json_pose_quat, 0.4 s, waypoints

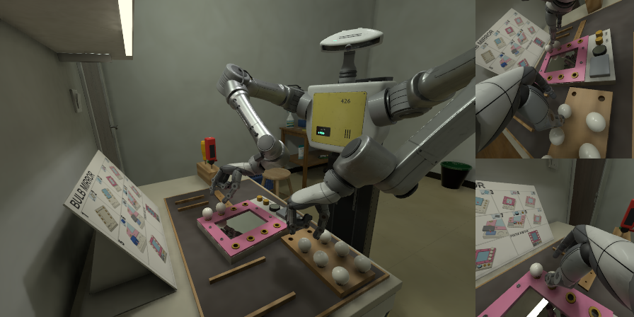R 652 -106 103, 61 -6 -79, 19 -96 22, 22, tips 14 24 134, 16 77 135, 7 47 80, -11 43 71. L 587 180 83, 0 0 -100, -52 85 0, 24, tips 14 -23 134, 16 -80 136, 7 -47 80, -11 -43 72. Base. Camera 1000 444 426, -59 -75 -29, -77 63 -5
{"right": {"position": [0.652, -0.106, 0.103], "rotation": [0.074, 0.939, 0.127, 0.312], "gripper": 0.022, "thumb": [0.014, 0.024, 0.134], "index": [0.016, 0.077, 0.135], "middle": [0.007, 0.047, 0.080], "ring": [-0.011, 0.043, 0.071]}, "left": {"position": [0.587, 0.180, 0.083], "rotation": [0.001, -0.270, 0.963, -0.001], "gripper": 0.024, "thumb": [0.014, -0.023, 0.134], "index": [0.016, -0.080, 0.136], "middle": [0.007, -0.047, 0.080], "ring": [-0.011, -0.043, 0.072]}, "base": [0.000, 0.000, 0.000]}

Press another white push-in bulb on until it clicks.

{"right": {"position": [0.656, -0.115, 0.100], "rotation": [0.058, 0.979, 0.112, 0.158], "middle": [0.007, 0.047, 0.079]}, "left": {"position": [0.586, 0.181, 0.083], "rotation": [0.002, -0.271, 0.963, -0.001], "thumb": [0.013, -0.023, 0.134], "middle": [0.007, -0.046, 0.080]}}
